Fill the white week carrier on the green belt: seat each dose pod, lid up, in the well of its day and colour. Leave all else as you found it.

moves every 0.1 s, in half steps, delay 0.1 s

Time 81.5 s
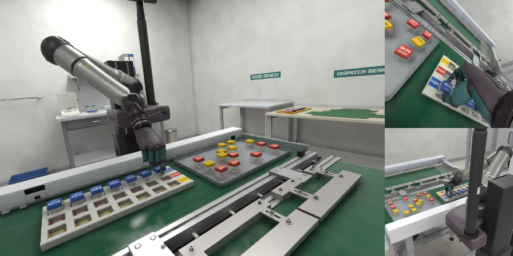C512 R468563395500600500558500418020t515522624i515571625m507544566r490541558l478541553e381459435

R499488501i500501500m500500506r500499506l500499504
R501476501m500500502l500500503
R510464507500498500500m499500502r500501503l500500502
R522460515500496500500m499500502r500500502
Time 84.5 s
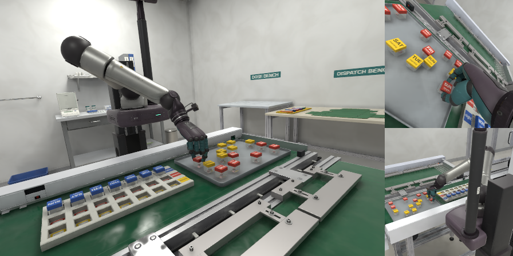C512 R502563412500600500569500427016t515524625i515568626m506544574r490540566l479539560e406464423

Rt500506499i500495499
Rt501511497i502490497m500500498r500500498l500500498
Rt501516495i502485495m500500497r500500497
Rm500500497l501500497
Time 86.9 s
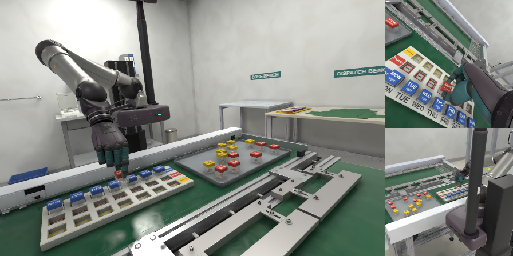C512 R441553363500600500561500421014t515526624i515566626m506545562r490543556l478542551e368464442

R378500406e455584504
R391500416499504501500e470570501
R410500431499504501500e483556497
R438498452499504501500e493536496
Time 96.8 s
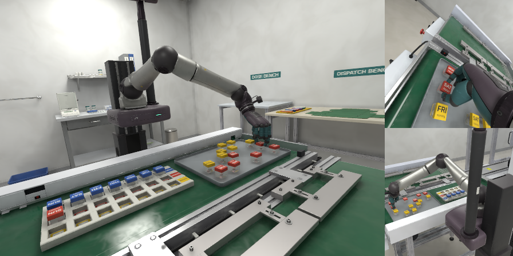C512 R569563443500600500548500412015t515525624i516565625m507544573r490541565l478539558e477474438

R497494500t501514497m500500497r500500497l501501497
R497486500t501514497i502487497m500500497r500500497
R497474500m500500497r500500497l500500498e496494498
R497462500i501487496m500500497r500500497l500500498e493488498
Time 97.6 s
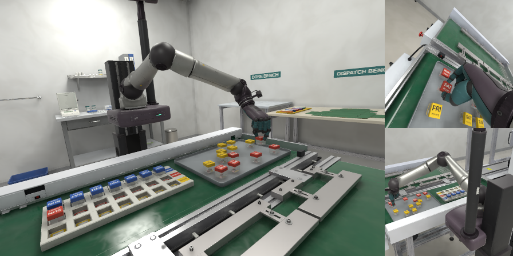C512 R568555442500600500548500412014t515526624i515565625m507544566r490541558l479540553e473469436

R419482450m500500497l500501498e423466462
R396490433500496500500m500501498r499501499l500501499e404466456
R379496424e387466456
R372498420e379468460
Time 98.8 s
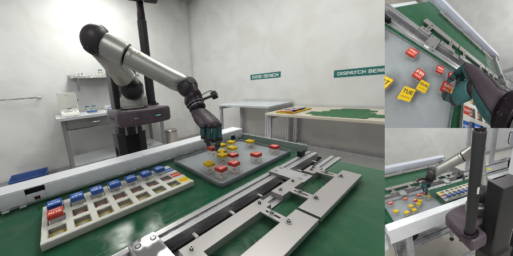C512 R509553404500600500552500415015t515526624i515565625m507545563r490542556l478542551e414454426

R372500420
R372500420500498500500
R372500420e410492533
R371498419499498499500
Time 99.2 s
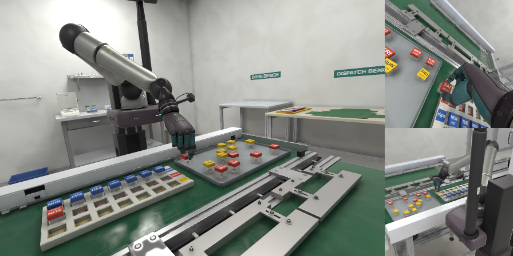C512 R484553388500600501554501416015t515526624i515565625m507545563r490542556l478542551e397451432

R371500419499498499500
R374500419500496500500e428506532
R374500419e424528525
R374500419e414548523
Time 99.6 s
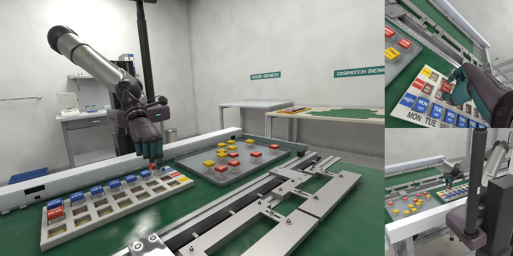C512 R464553375500600501555501416015t515526624i515565625m507545563r490542556l478542551e383453438

R372500420499498499500e410566521
R372500420497496500500e413578522
R380498426e426582518
R396500436499496501500
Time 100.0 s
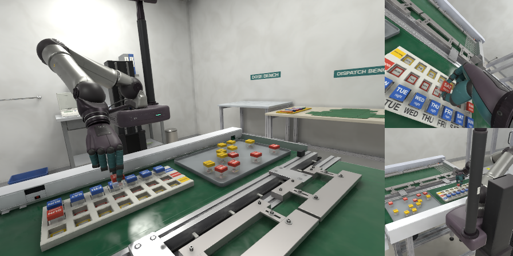C512 R439553359500600500556500417015t515526624i515565625m507545563r490542556l478542551e368465441

R421500451
R446498469500498500500
R469498482
hold
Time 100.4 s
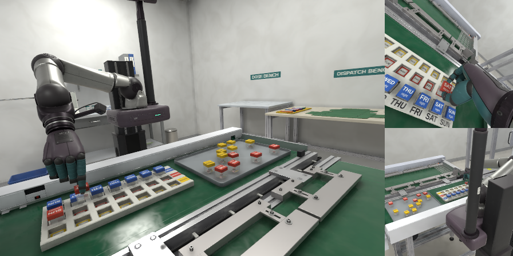C512 R428553352500600500557500418015t515526624i515565625m507545563r490542556l478542551e363473443

hold
hold
Rt500514496r500501500
hold
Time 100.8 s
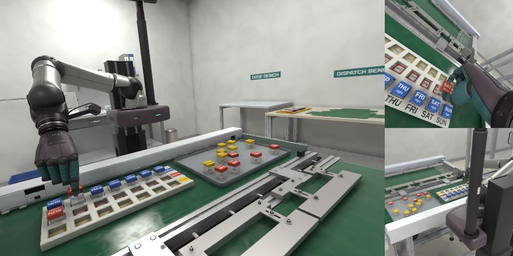C512 R427554351500600500557500418015t515526624i515565625m507545563r490542556l478542551e363474443

hold
hold
R504498504
hold
hold
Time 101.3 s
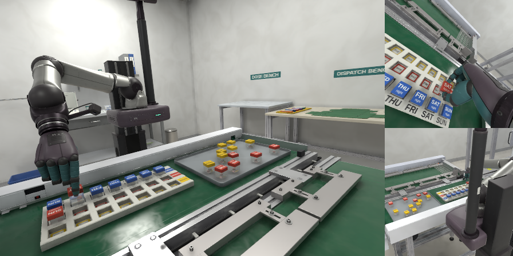C512 R428554352500600500557500418014t514526624i515565625m507545563r490543556l478542551e363474443

hold
R500510503
R501524501
R501534501
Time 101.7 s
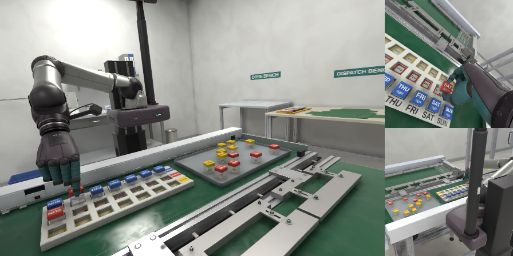C512 R428556352500600500557500418014t514526624i515565625m507545563r490543556l478542551e364474442

R500536500
R500530500e499518496
R500524503e500516494
R501518504e500516494
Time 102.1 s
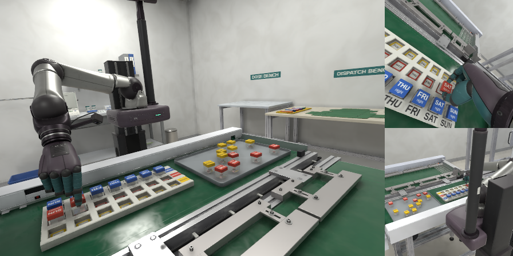C512 R428561351500600500557500418014t514526624i515565625m507545563r490543556l478542551e364477441

R501514504
hold
hold
hold
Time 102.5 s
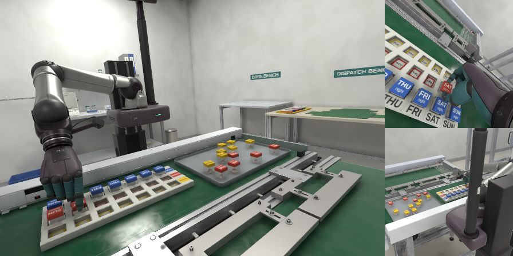C512 R428563351500600500557500418016t514525624i515566626m507545563r490543556l478542551e364479441

Rt501507499i501493499
Rt500499500i500499500
Rt500498500i500502500
Rt500496500i500504500
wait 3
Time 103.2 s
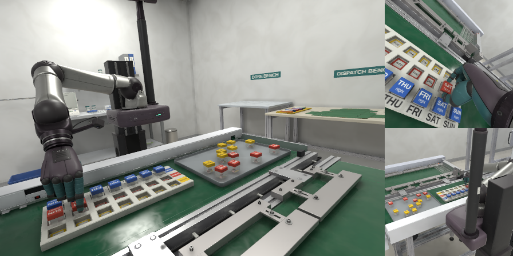C512 R428563351500600500557500418019t514523624i515570626m507545563r490543556l478542551e364479440

Rt500497500
R500492503
R501482501t500496500
R504470504
R512460510t501500501i500501500m500499502r500499501l500499501
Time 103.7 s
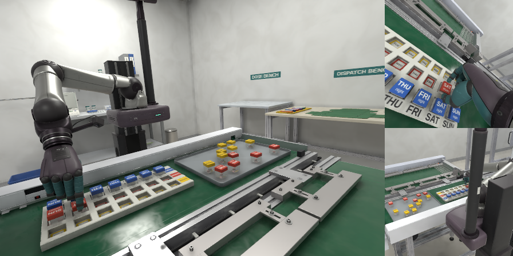C512 R428560351500600500557500418023t514520624i515570626m507545563r490543556l478542551e364477441

R529460522m500499505r500498504l500500503
R553466535500502500500m500500506r500499503l500499504e521450499
R578478550t501501500i500501500m500500506r500499507l501497504e538434494
R600488565500504500500m499500506r500499505l501498504e558424486
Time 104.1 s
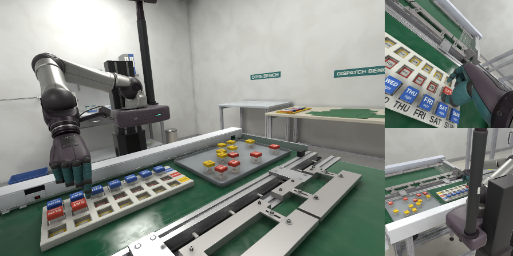C512 R436555356500600500557500418022t514521625i515571626m507544569r490541561l478540555e367469441

R615496575m499499504r500499504l501499504e578416481
R622500580500504500500m500499503r500500502l500500502e590420479
R624500581r500500502l500500502e595432479
R624500581m500500501e588452477
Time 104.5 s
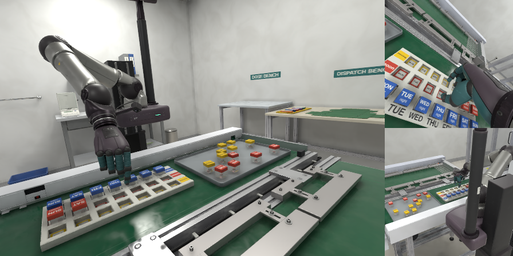C512 R460555371500600500555500417021t515522624i515572626m506543574r490540566l478539559e382455437

R624500581500502500500e580476474
R624500581500504500500e572494471
R625500580e572508465
R625500580500504500500
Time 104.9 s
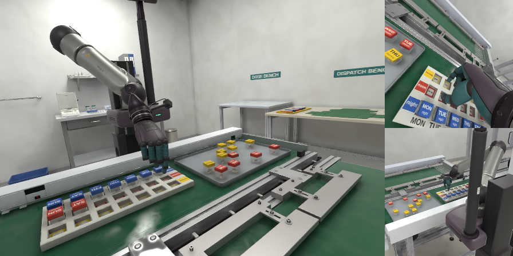C512 R479556383500600500554500416021t515522624i515572626m506543574r490540566l478539560e395452432

R625502580
R625502580499504499500
R624502581e597524469
R622502580e603526475
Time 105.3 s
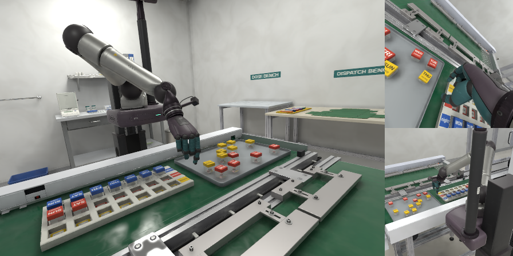C512 R501556396500600500552500415021t515522624i515572626m506543574r490540566l478539560e411455426

R622502580500502500500e611526481
R624502579e618526488
R615502575500504500500e613526495
R600502565e599524500
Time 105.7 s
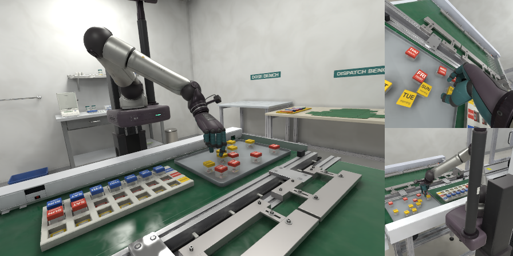C512 R523557409500600500551500414021t515522624i515572626m506543574r490540566l478539560e430459424

R575502550
R550500535500502500500
R529500522
hold
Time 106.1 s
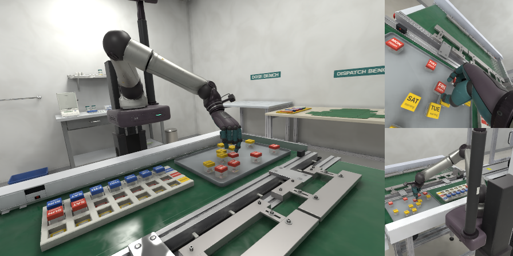C512 R534557417499600500550500413021t515522624i515572626m506543574r490540566l478539560e442462424

R503498503
hold
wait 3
R496498498
hold
